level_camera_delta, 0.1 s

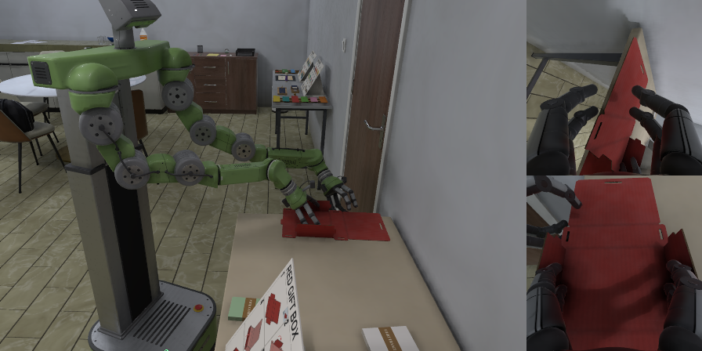R 202 752 1244, 64 76 -4, -6 0 -100, 126, tips 18 -81 143, 18 81 143, -18 83 141, -18 -82 142. L 341 761 1329, 48 57 -66, 31 -82 -48, 48, tips 18 32 147, 18 -32 147, -18 -32 146, -18 32 146. Base. Camera 773, 0 42 91, 100 -1 0

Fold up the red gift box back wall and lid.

R498516498500500501500t500499500i500500500m500498501r500500500 L498500496500500500501t500500500i500499500m500500500r500500500 B500500500
